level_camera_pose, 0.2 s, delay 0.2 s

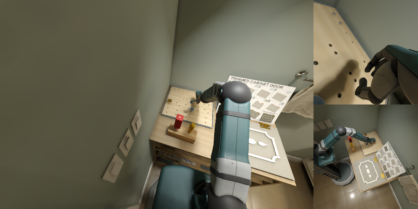R 343 758 652, 14 98 13, 8 -14 99, 8, tips 18 30 107, 18 63 108, 6 43 74. Base. Camera 816, 0 78 62, 100 0 0
R586689413514598513508486599008t500500500i500500500m500500500 B500500500

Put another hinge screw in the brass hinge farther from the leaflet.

R568691431511598517498484599008
